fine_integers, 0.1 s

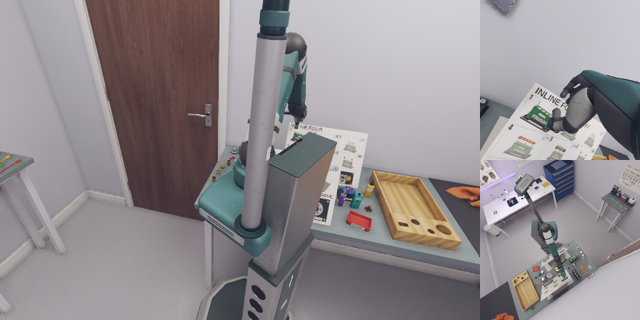R 202 -577 291, 7 -33 -94, 21 -92 34, 17, tips 17 25 106, 17 69 107, 6 43 74. Base. Camera -325 579 859, 51 -66 -55, -76 -65 6
20244,-57726,29146,27820,3063,447,1673,1672,2464,10630,1716,6940,10746,629,4335,7400,0,0,0

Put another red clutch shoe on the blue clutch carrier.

20200,-57753,29164,27818,3056,462,1678,1684,2371,10634,1746,6879,10748,630,4371,7348,1862,-12,-121
